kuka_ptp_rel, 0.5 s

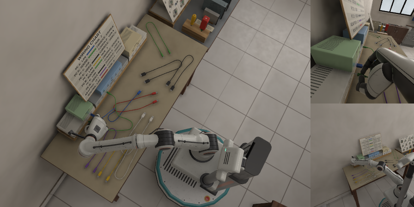R joints -37 46 57 -83 112 110, 730 255 65, 44 -12 -89, -10 -99 8, 0, tips 25 52 154, 26 78 157, 9 64 89, -14 61 79, -31 60 72. Torso joints 375. Base. Camera 208 563 1973, 13 -31 -94, -85 -52 6

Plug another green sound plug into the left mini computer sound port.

PTP_REL {A1 0.26, A2 0.71, A3 -1.17, A4 -0.16, A5 0.19, A6 -0.62}
SET_thumb({thumb_x 0.8, thumb_y 3.6, thumb_z -2.5})
SET_index({index_x 1.0, index_y -3.8, index_z -2.4})
